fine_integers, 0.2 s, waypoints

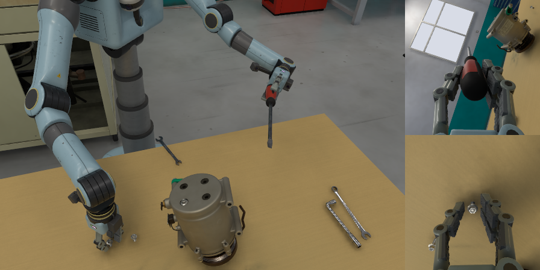R 407 -623 19, -6 0 -100, 0 100 0, 27. L 638 -84 253, 11 -98 14, -22 -17 -96, 30. Camera 851 -938 824, -35 67 -65, 88 47 1
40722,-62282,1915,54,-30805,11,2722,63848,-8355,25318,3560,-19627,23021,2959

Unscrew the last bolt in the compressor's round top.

40760,-62302,2710,48,-30820,12,2720,63827,-8360,25377,3548,-19597,23050,101
